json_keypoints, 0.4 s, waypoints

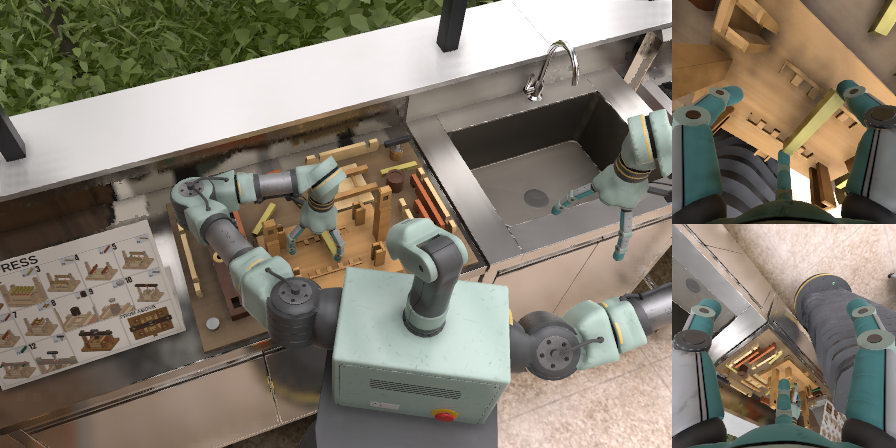R 331 -338 375, 0 0 -100, -77 64 0, 142, tips 0 -82 147, 71 41 147, -71 41 147. L 383 244 89, -8 10 -99, 99 8 -8, 116, tips 0 71 147, 51 -29 147, -58 -34 146. Base. Camera -426 81 1352, 57 8 -82, 14 -99 0
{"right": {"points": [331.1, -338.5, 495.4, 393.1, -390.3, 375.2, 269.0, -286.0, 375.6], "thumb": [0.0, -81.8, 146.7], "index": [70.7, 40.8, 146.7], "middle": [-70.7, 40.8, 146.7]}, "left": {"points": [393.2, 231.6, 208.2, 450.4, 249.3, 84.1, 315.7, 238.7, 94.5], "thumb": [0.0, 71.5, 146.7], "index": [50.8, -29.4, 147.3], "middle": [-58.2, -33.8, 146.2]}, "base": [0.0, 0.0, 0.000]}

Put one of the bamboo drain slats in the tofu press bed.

{"right": {"points": [331.3, -338.7, 495.4, 393.0, -390.2, 375.0, 269.1, -285.7, 375.9]}, "left": {"points": [378.6, 225.3, 199.7, 429.2, 237.7, 75.8, 308.8, 239.5, 85.8], "thumb": [0.0, 67.5, 147.5], "index": [50.5, -29.1, 147.3], "middle": [-54.0, -28.2, 147.2]}, "base": [-0.3, -0.2, 0.001]}
